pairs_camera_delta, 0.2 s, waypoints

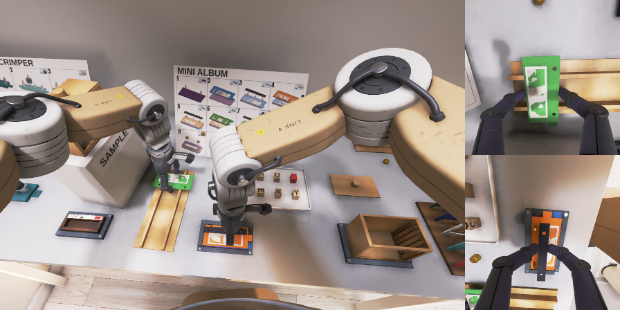R -5 197 565, -3 64 77, -4 77 -64, 12, tips 0 -13 146, 0 15 147. L -189 80 685, 0 63 78, -10 77 -63, 52, tips 0 34 146, 0 -34 147. Base. Camera 609, 0 -63 -77

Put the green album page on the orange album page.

R: position x=+1 y=-1 z=+2 grip=-12 thumb thumb_x=+0 thumb_y=+6 thumb_z=-2 index index_x=+0 index_y=-9 index_z=-3 | L: position x=+0 y=+0 z=+0 grip=-15 thumb thumb_x=+0 thumb_y=-4 thumb_z=-1 index index_x=+0 index_y=+8 index_z=-1 | base forward=+0 left=+0 turn_left=+0.0
